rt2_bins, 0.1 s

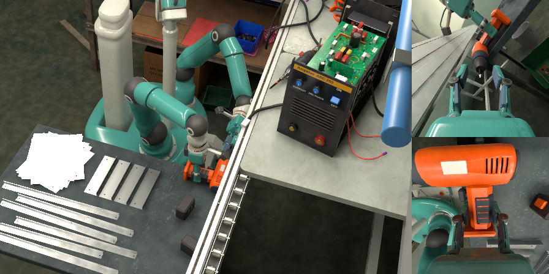R 310 -436 711, 9 -1 -100, -1 -100 1, 42. L 383 -283 708, -1 -100 0, -50 1 -86, 52. Camera 581 -1707 2342, -13 66 -74, 96 27 6

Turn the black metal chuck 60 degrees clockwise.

0 128 128 128 128 128 128 171 128 123 128 128 128 128 118
